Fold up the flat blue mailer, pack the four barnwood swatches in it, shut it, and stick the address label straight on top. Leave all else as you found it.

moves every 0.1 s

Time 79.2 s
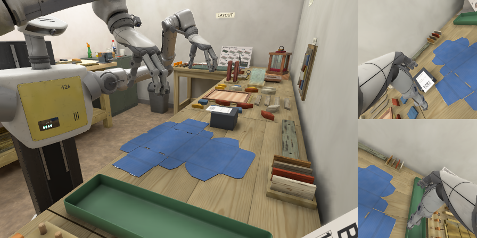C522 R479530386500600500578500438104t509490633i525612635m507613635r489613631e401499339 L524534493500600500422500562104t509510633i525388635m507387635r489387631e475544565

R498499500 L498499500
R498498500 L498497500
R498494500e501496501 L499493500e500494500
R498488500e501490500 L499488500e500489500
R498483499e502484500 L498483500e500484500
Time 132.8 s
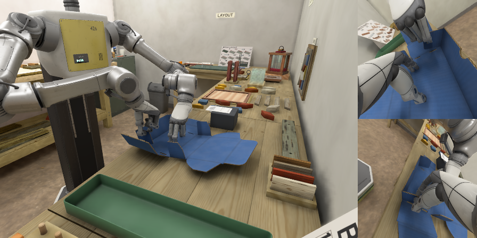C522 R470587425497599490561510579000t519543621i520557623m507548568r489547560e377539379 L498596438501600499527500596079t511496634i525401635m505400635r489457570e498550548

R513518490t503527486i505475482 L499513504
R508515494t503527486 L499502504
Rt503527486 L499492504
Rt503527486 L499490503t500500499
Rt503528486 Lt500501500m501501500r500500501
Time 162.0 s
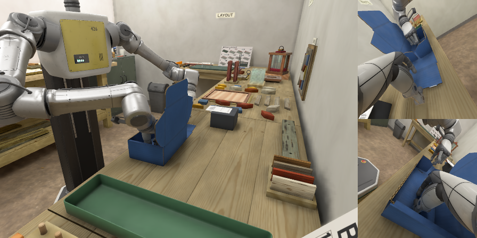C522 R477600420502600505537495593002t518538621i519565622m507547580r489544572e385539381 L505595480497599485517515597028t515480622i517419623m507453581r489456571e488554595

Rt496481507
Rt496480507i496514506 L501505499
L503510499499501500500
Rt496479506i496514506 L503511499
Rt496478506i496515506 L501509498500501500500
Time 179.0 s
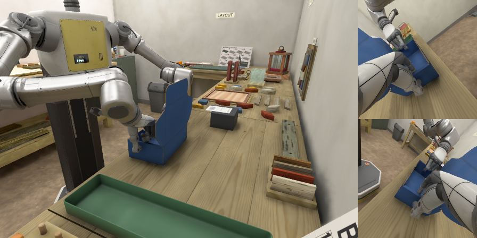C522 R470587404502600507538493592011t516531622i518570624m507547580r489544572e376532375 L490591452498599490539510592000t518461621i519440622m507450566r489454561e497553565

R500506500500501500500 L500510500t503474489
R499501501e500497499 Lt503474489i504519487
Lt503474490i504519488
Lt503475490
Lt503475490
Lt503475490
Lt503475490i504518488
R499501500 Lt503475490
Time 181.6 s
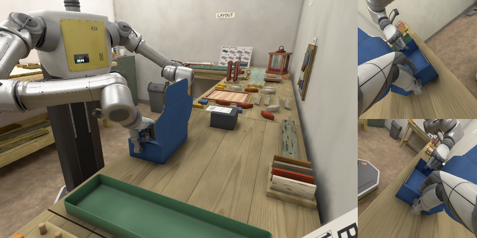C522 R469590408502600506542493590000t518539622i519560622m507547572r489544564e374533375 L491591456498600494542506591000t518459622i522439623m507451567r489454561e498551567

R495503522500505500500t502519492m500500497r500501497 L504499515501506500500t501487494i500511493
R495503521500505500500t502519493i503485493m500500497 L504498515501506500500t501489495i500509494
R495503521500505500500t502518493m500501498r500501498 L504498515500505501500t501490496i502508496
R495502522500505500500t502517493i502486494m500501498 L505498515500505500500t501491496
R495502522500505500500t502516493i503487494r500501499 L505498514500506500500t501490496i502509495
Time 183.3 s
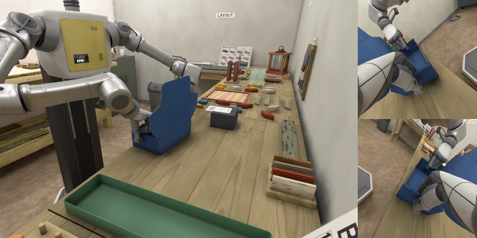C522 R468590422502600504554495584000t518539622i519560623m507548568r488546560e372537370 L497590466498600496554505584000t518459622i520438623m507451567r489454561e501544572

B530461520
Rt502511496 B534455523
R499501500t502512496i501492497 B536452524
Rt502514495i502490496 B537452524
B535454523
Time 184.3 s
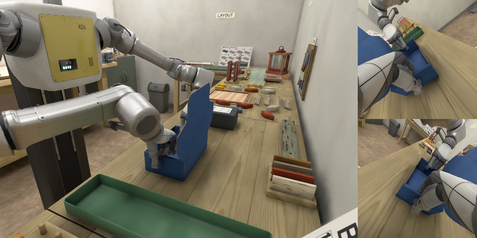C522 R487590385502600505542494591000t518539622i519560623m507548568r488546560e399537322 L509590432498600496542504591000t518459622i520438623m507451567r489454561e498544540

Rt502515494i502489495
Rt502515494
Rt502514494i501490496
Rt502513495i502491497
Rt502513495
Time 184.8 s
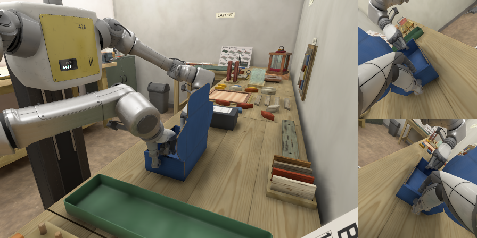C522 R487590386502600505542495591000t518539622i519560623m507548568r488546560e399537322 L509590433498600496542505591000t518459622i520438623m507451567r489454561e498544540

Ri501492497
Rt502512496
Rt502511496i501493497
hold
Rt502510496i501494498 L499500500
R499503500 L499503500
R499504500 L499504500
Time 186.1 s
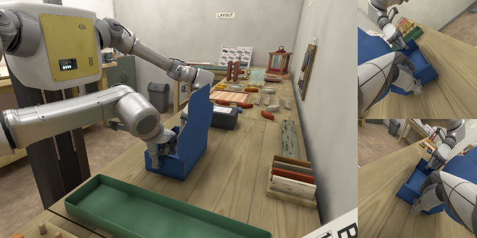C522 R487590385502600505542495591000t518540621i519561623m507548568r488546560e399537322 L509591433499600496542505591000t518459622i520438623m507451567r489454561e497545540

Rt502516494 Lt496518513i496476514m500499504r500501503
Rt502515494 Lt492540513i496457512m500504507r500501506
Lt492545506i499459504m500502511r500501506
Lt495530499r500501506
Lt498515497i501490497m500499508r500501505
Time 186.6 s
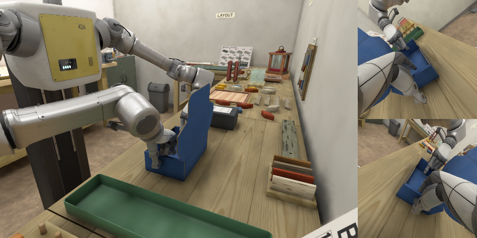C522 R487590385502600505542495591000t518540621i519561623m507548568r488546560e399537322 L509590433499600495542505591062t510502635i516396636m507454573r489455567e497544540

Lm500499507r500501504
Lt500505499m499499508
Rt502514495i502489496 Lm499498509
Rt500506503i500501505m500500502r500500501
Rt496484514i497524514m500499505r501499503 Lm500497509
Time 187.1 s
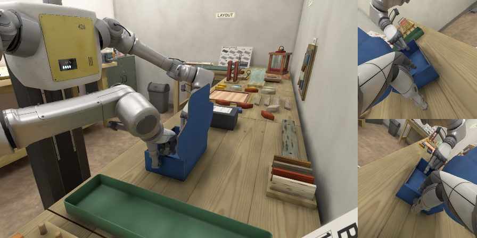C522 R487590385502600505542495591000t518541624i519563627m507548569r488546561e399537322 L509590433499600495542505591071t509510633i517392636m507454576r489456571e497544540

Rt492462514i496544511m500499506r501499506 Lm500498509
Rt492453507i499544504m500497508r500499506
Ri501526497m500500510r500499506 Lm499497510
Rt498483497i501510498r500499505
Rt499493498m499503508r500499504 Lm500497510
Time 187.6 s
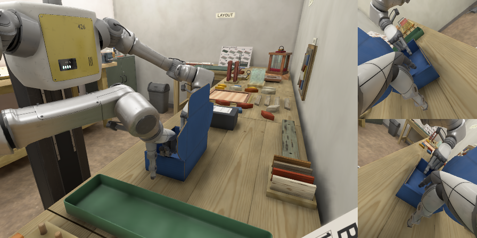C522 R487590385503600505542494591069t509493634i517610635m507546574r489544569e399537322 L509589433499600495542505591071t509510633i517392636m506454577r489456571e497544540

Rm499502508 Lm500496511
R498496500t501504500i500495501m499501507 L498496502t501495501i499500500m500498505
R494478499t501508500i499490501m500501506 L496475507t501491501i499504500m500498503
R491462496t502510500i500488501m500501502 L496457512t502489501i500507500m500500498
R488453493499500499500t502510500i500489500 L498448516t502490500i501509500
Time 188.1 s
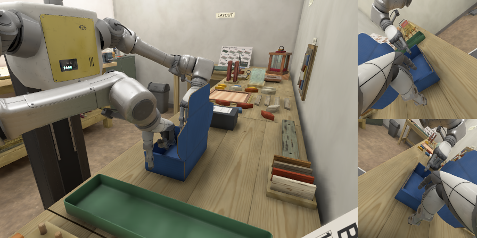C522 R484579384502600505542495591058t510500633i516600635m507547581r489544571e397533319 L508577436499600495542505591058t510500634i516399636m507452581r489456571e499539543

R485459484498500498500t501510500i500490500 L502454523t501490500i500509500
R482473467496500495500t502510500i500490500 L508466536t502491500i500510500
R484486454494500493500t502511500i500489500 L509480536t502490500i500510500
R490492450493500492500t502511500i500489500 L505491520t502490500i500509500
R503494450493501493500t502511501i500489500 Lt502491500i500509500
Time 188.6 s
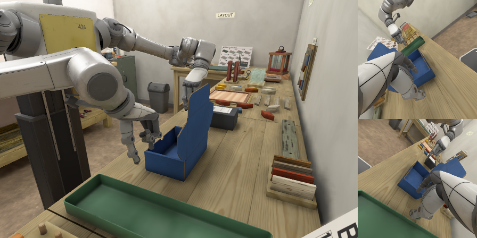C522 R478567362514599495542499591033t513516634i516583635m507547581r489544571e382520312 L511564450499600495542505591036t513485634i516414636m507453580r489456571e499528555

R521496455495501494500t502509501i500490500 Lt502491500i500510500
R535497463496500494500t501507500i500495500 Lt501492500i500506499
R543497470496500494500t499498500i500497500 Lt501493500i500507499
R546497475496500494500t501512497i502484496m500500498r500500498 L499500502t499500500i500507499
R548498478497500494500t500501500i500498500m500499500r500499500 Lt500488497i502519496m500500497r500500498
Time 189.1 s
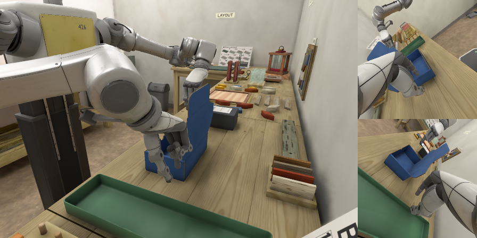C522 R500566343525596489542500591014t515527633i518568634m507547579r489544570e391521313 L512564450498600496542505591021t514476634i517426635m507453580r489456571e499528555

R550499483497500494500t500503500r500500501 Lt500499500i500500501m499500500r500501500
R552500491496500493500t500510498i500493498m500500499r500500499e544502516 Lt500494499i500503500m500500501r499500500
R552500501495500492500t500500501i499503500m500501500r500500501 Lt499503501i498492502r500500501
R552501511495500492500 Li499496500
R550502519495500491500i499508502m500500501r500500501
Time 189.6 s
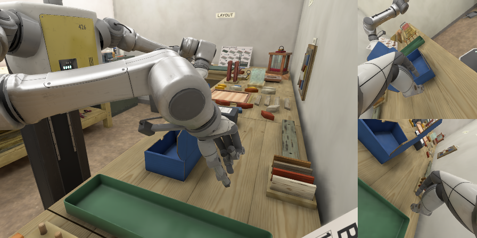C522 R529567342536592484541500591016t515528634i516573635m507547580r489543572e413522322 L511564450498600496542505591017t515472634i516426635m507453581r489457571e499528555

R549502525496501490500 Li500498500
R548502528496501491500t500499500
R548503529495500491500
R548504529495500490500
R547506528495500490500
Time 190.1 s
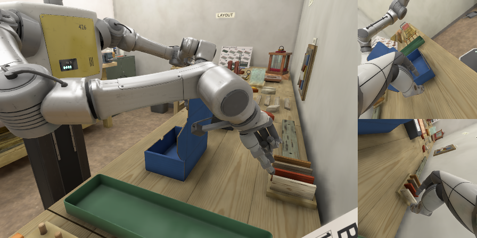C522 R556569355550583477542500591018t515527634i516575636m507547580r489543571e433526338 L512564450498600496542505591018t515473634i516425635m507453581r489457571e499528555

R542514525496500492500
R531527520497500494500
R519529514
R507516507
hold
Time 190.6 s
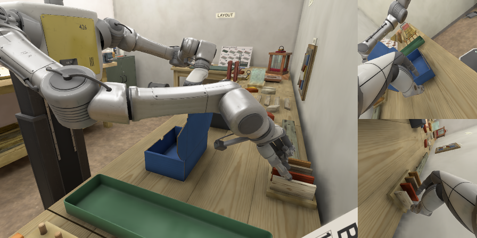C522 R569579362555579474542501591018t515527634i516575636m507547580r489543571e445529354 L512565450498600496542505591018t515473634i516425635m507453581r489457571e499528555

R497499501500500499500
hold
hold
R498499500
R497498500 L498499499
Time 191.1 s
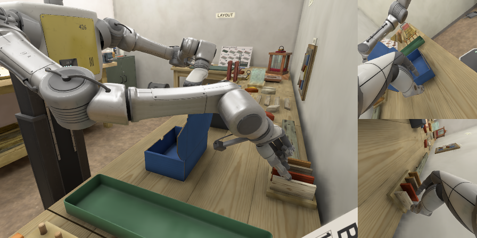C522 R569579362556579474542500591018t515527634i516575636m507547580r489543571e445529354 L512564450498600496542505591018t515473634i516425635m507453581r489457571e499528556

hold
R497498500
hold
hold
R498507500t500503500i500498500
R498515500t501506500i500495500
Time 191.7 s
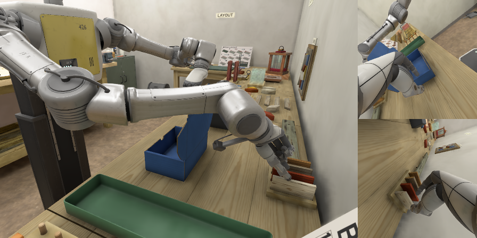C522 R568580362556579474542500591018t515527634i516574636m507547580r489543571e445530354 L511564450498600496542505591018t515473634i516425635m507453581r489457571e499528555

R498519500t501506500i500495500
R497517500t501505500i500494500
R497510500t501505500i501494500
Rt501504500i501494500
Rt501505500i501494500
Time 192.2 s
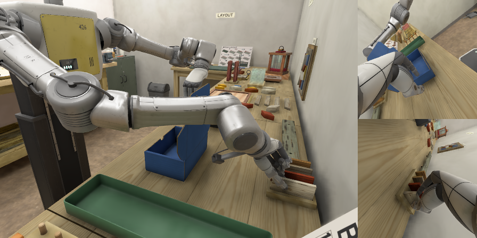C522 R568588362556579474542500591004t516536634i517566636m507547580r489543571e445532357 L511564450498600496542505591018t515473634i516425635m507453581r489457571e499528555

Rt501505500i500494500
Rt501505500i500494500
Rt500501499i500498499
R498495500t501516494i503483493m500500499r500500498
R498491500t503531486i506469484m500500496r500500497
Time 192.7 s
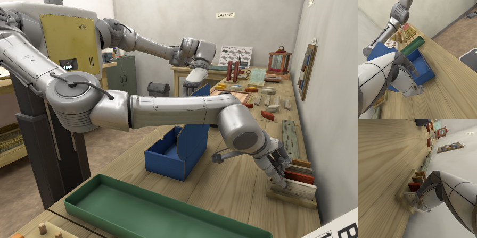C522 R568587362556579474542500591000t516538635i517562636m507547580r489543571e445532357 L511564450498600496542505591018t515473634i516425635m507453581r489457571e499528555

R497481500t506541478i509461476r500500497
R495471499t505540478m500500497r500500497e498487488
R487460494501500501500t505540478i508461476m500500497r500500497
R476455487501500503500t505539479m500500497r500500497
R462465479503500506500t505538479m500500497r500501497
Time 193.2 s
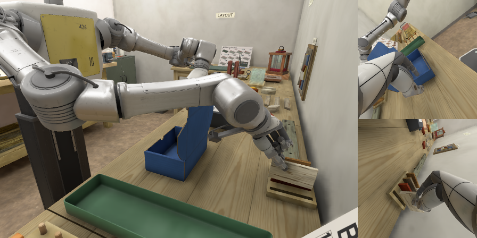C522 R563571359554580474542501591000t517541634i518560635m507547574r489544566e440526345 L511564450498600496542505591018t515473634i516425635m507453581r489457571e499528555

R451478473505500508500t505538479m500500497r500501497
R445486469505500510500t504538479m500500497r500501497
R444490469505500510500t504538479m500500497r500501497 L499499500
R445491471505500510500t504538479m500500497 L502500504500500498500
R444491473505500511500t504538479i508460475m500501497r500501498e465488474 L507501509499500495500
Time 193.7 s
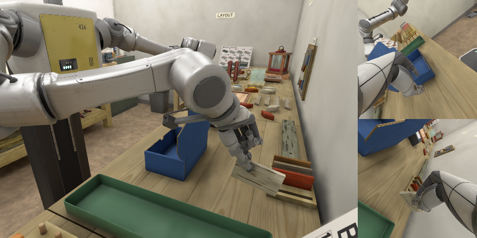C522 R535563344541589481543500590000t517541633i518560635m507547570r489545561e419523326 L512565450499600496542504591018t515473634i516425635m507453581r489457571e498528556

R441492481505500510500t504538479r500501499e462488475 L519503519498500489500
R439493491505500509500t504538479 L532505525497500485500
R439495505504499508500t504538479r500501500 L542504515497500488500
R440497517503499507500t504538479 L549501499498500491500
R443500523503500507500t504538479 L551499487498500493500
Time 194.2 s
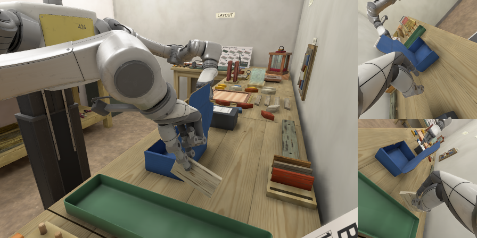C522 R502560343527595487542500591000t517541633i518560635m507548568r489547560e394518314 L531566457519598491543500590018t515473634i516425635m507453581r489457571e496526560

R444501527504500507500t504538479 L551499481498500494500
R445500531504500507500t504538479 L549498478498500494500
R449500536502499506500t504538479e471491494 L546497476497500493500
R463501547497499503500t504538479 L543498471497499493500
R480503557491498500500t504538479 L539499466497499493500
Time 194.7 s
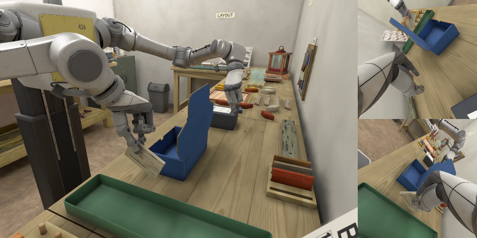C522 R475561362519597487542504591000t517541633i518560635m507548568r489547560e378515310 L559566444529595486542500591018t515473634i516425635m507453581r489457571e505528541

R502505561485497497500t504538479 L532501458497500492500
R520506561482497495500t504538479 L525502452496500491500
R528507559481497494500t504538479 L518502449496500490500
R529510557480497493500t504538479 L513502448496500490500
R525522550483497491500t504538479 L510501447495499490500
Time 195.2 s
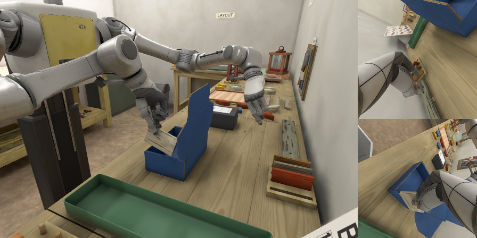C522 R484564389526588461539527588000t517541633i518560635m507548568r489547560e412528323 L572568422541589481543500590018t515473634i516425635m507453581r489457571e509530517

R519537539487496490500t504538479 L509502446495499490500
R509547522491495490500t504538479 L509503445496500490500
R500549507494495491500t504538479 L509508447496500491500
R497537500t504538479 L506521457497500493500
R498522499500499498500t504538480 L504531471
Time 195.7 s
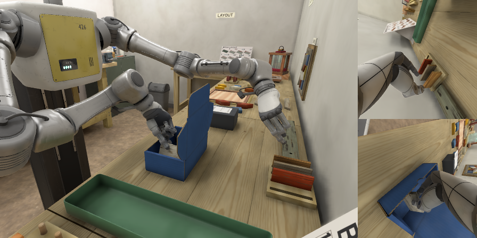C522 R491586403543573447539538584000t517541633i518560635m507548568r489547560e416545336 L580573392555580475542500591018t515473634i516425635m507453581r489457571e507531492

R499510500t504538480 L501522486499500498500
Rt504538479 L498506495
Rt504538479 L497499500
Rt504538479
Rt504538480
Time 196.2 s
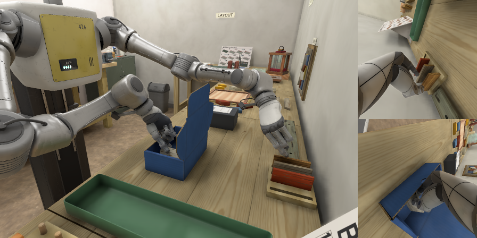C522 R491588403543573448539537584000t517541633i518560635m507548568r489547560e415547336 L581579388556579474542500591018t515473634i516425635m507453581r489457571e505532487

Rt504538480
R500500499t504538480 L498498500
Rt504538480
Rt504538480
Rt504538480
Rt504538480
Rt504538480
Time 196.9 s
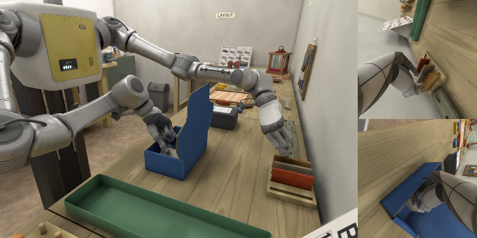C522 R491588402543573447539537584000t517541633i518560635m507548568r489547560e415547335 L581579388556579474542500591018t515473634i516425635m507453581r489457571e505532486

R501499501500501502500t502520492i504478490 L498503501t501497500i500503500
R504498502502503506500t500499500i500499500 L498511501t501495500i500504500
R506498503503504508500i500501500 L499517502i500505500
R506500505503503508500 L499519502t501496500i500505500
R505501507503503508500t500500499i500500499 L499514502t500497500i500505500
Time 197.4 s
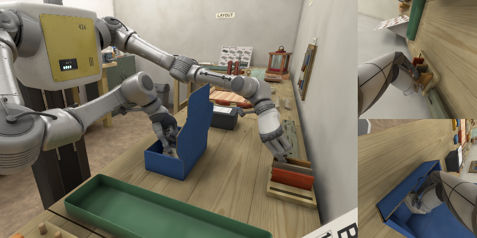C522 R494589404531580449539539584000t517539634i517563636m507548568r489547560e420544337 L581587388556579474542500591009t516467634i517431635m507453580r489457571e504534484

R504502507503504508500i500501500 L498506501t500497500i500505500
R503503507503504507500t499496500i500504500m500500501 Lt500497500i500505500
R503504507502502506500t498491500i499509499m500500502r500498505 Lt501497500i501505500
R503505505502502505500t498489501i499511500m500499508 Lt501497500i501505500
R503505506501502504500m500499505r500499506 L498498501t501497500i501505500
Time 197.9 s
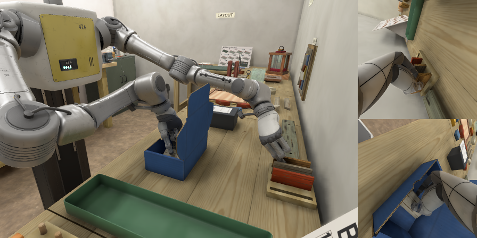C522 R495592407518585451539540583015t515529634i516573635m507547573r489545565e425544342 L581588388556579474542500591002t516463634i518438636m507453580r489457571e503535484

R503505507501501503500m500497505r500499506 L498495501t500497500i500505500
R502504507501501502500m500498504r500499505 L498490501t500494498i501508497m500500499
R502490506500501501500r500499504 L498481501t502478491i504523489m500500497r500500498
R502466506 L498469501t504464482i507535479m500500496r500500497
R498452498501500500500m500501502 L496460511500500501500t505460479i508537476r500500497e511486518
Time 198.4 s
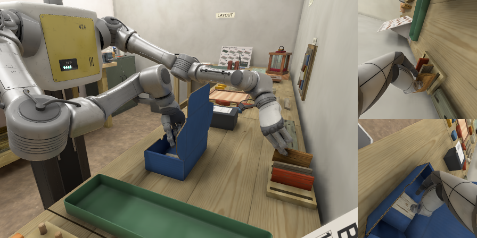C522 R497584410515586451539540583017t515527634i516575636m507545578r489544571e430541344 L581578389556579474542500591000t517461633i519442635m507453577r489456569e505533486

R491450483503500500500 L492457528501500503500t505461479i507538476m500500497r500500497
R483459467507501500500 L489464545503500506500t505461479m500500497r500500497
R477474452511501500500m499501501 L487476556504500510500t505461479m500500497r500500497
R473487442514501500500 L485485561505500511500t505462480m500500497r500500497
R472493439515502500500m500501501 L485488563505501511500t505462480i508538476m500500497r500499497
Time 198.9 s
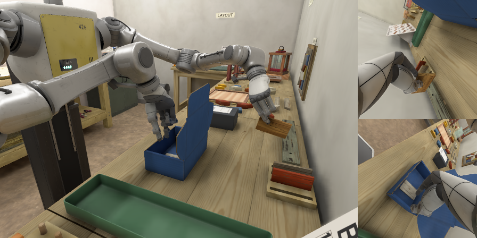C522 R486569388516593468540524588018t515527634i516575636m506546579r489544571e412531325 L574564416545587480542500591000t517460633i518441635m507453573r490456564e510529512

R473495439516502500500 L483490563505501512500t505462479m500500497r500499497
R476495438516501500500 L478491561505501512500t505462479m500500497
R487495439513501499500 L469493556505500511500t505462479m500500497r500499498e493492547
R504496441509501498500 L458495549504500509500t505462480m500499498e488494550
R524497448505501497500 L450497540503500508500t505462480m500499498r499499499
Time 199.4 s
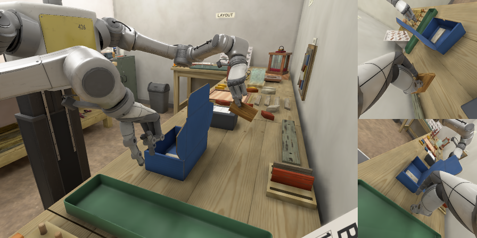C522 R482567356518598491542501591018t515527634i516575636m507547580r489544571e381522312 L556560446529595487542500591000t517460633i518441635m507452569r489455561e506525541

R540498459500501495500 L444499532503500508500t505462480r499499499
R549498467497500494500 L440500527503501507500t505462480
R553498472496500494500 L439500525503501507500t505462480
R556498480496501493500 L437500516504500505500t505462480
R558500491496501493500 L436502501505501501500t505462480
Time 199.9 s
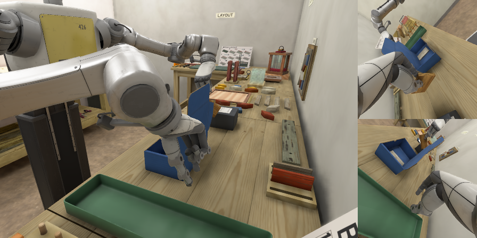C522 R510566340529595488542499591018t515527634i516575636m507547580r489544571e398524316 L524560457521597493542498591000t517460633i518441635m507451568r488454560e496524562

R558501503496500492500 L442504480506502494500t505462480
R557502516496500491500 L454506458508503486500t505462480
R555503526497501490500 L464506443509503482500t505462480
R553503532497501490500 L471506437508503480500t505462480
R551503535497500490500 L474514440506504480500t505462480
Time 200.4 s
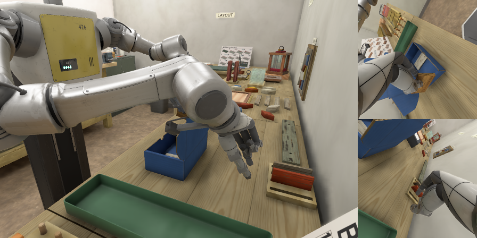C522 R542567350543589484542496590018t515527634i516575636m507547580r489544571e422528330 L504564432549587505542472586000t517460633i518441635m507451568r488454560e505533537

R550502537497500489500 L477528448504504481500t505462480
R550503538497500489500 L483541464501504484500t505462480
R551504538497500490500 L490552485497505487500t504462480
R546513535498500491500 L496548499496504491500t504462480
R536529529498500493500 L499532503t504462480
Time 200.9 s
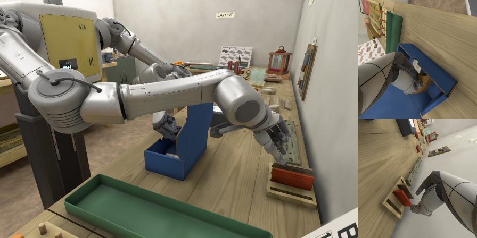C522 R569573367557580482541491591018t515527634i516575636m507547580r489544571e442530351 L499586419568573502539462584000t517460633i518441635m507451568r488454560e499549519

R521530518 L499516502t504462480
R508516509499501498500 Lt504462480
Lt504462480
Lt504462480
Lt504462480
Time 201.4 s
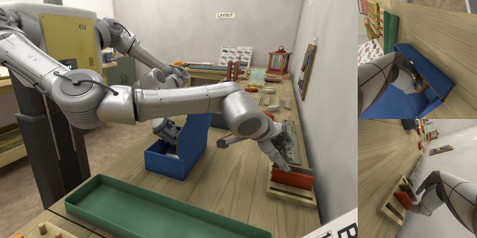C522 R573579370559579481542491590018t515527634i516575636m507547580r489544571e447531360 L499588419568573501539462584000t517460633i518441635m507451568r488454560e498551521

Lt504462480
L500500500t504462480
R497498502 L501500500t504462480
R497497503 Lt504462480
Lt504462480
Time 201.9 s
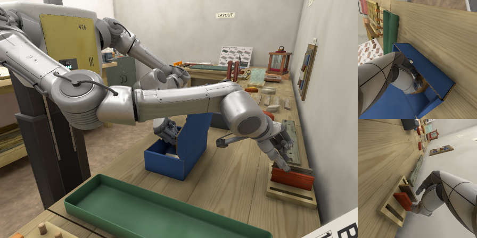C522 R573579371559579480542491590018t515527634i516575636m507547580r489544571e447532359 L499588419568573501539462584000t517460633i518441635m507451568r488454560e498551521

R498498501 Lt504462480
Lt504462480
R498500500t500502500i500497500 Lt503469485i506532482
R498506500t501505500i500494500 L500498498502499503500t501487496i502513495
R498514501t501505500i500494500 L501498496504497507500t500501500i500499500
R498518500t501505500i500494500 L501498494504496508500
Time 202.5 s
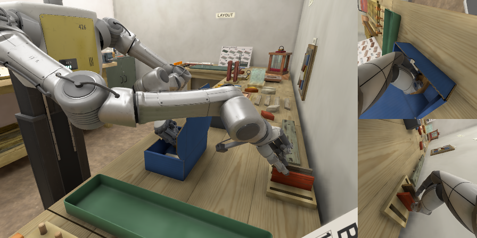C522 R573584371559579481542491590011t515531634i517570636m507547580r489544571e448533361 L500588418563577506539462584000t517462634i518439636m507451568r488454560e499550519

R497518500t501504500i501494500 L500499493504496508500
R497511500t501504500i501493500 L498500493504496507500t500500499i500500499
Rt501504500i501493500 L497500493504496507500t500502499i500498499
Rt500504500i500494500 L498500493504497506500t499506500i499493500m500500502r500501503
Rt500504500i500493500 L497501494503498505500t498510501i498488500m500503505r500501506
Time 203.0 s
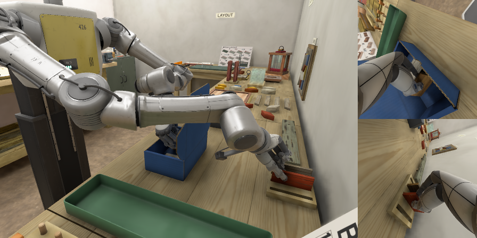C522 R573588371559579481542491590001t516537634i517561636m507547580r489544571e448534363 L499589414552584516539461583007t516466633i517434635m507452569r489454562e500548511

Rt501504500i500495500 L497502494502498504500t498510501i498488500m500500506
Rt501513496i503485494m500500499r500500499 L497503494502498503500t499505501i499493500m500502506r501501506
R498496501t503529487i506470484m500500497r500500497 L497503493502499502500m500500507r501501505
R498491501t505541477i509459473m500500496 L497499493501499502500r500501504
R497481501t505540478r500500497 L496482494r500501503
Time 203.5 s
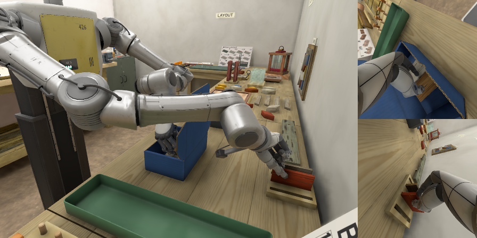C522 R573585371559579481542491590000t517540634i518559636m507547577r489544569e448534363 L497590411547586520538460583018t515473634i516425635m507454579r489456570e500548505

R496471500t505540478i509459474m500500497r500500497e499489488 L496463497m499499502
R488461494500500501500t505539479m500500497r500500497 L502455508499500501500
R477455487500499502500t505539479m500500497r500500497 L509458523498500503500
R464464478501499505500t505538479m500500497r500501497 L517469538495499506500m500500501
R454477471502500508500t505539479m500500497r500501497 L523482549492499509500
